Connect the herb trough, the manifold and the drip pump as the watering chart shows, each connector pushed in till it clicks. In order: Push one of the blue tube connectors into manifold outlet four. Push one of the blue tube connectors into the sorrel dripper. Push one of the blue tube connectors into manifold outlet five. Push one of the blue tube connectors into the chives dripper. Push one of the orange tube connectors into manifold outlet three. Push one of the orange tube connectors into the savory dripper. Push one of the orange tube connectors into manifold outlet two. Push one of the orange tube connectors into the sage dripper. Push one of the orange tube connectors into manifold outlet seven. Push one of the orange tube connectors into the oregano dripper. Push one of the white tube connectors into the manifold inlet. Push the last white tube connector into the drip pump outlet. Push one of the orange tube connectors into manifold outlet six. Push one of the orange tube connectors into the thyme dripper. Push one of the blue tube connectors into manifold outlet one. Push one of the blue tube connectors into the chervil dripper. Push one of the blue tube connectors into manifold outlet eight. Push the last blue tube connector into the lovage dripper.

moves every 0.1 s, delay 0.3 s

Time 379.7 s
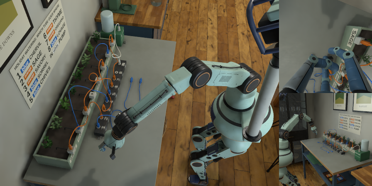C551 R466775398466594502424471558024t500526610i515508646m485509647e560687435

R503513540479518477500
R503513539479518478500
R503516538479517478500
R504526534481516480500
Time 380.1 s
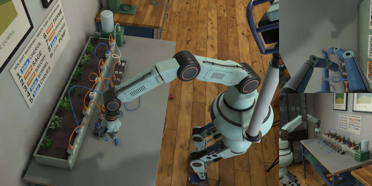C551 R468780414494597477440515579024t500526610i515508646m485509647e552692449

R504533528484514483500
R503530515490508489500
R502523504496503496500
R501513499
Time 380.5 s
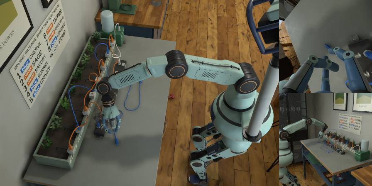C551 R470789428513585449471552580024t500526610i515508646m485509647e544704464

hold
hold
R500500500
hold
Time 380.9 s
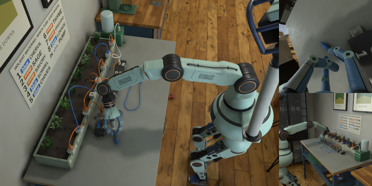C551 R471797430516581443479559578024t500526610i515508646m485509647e541714469

R501501498
R501503496
R501504495
R501504495
R501503496
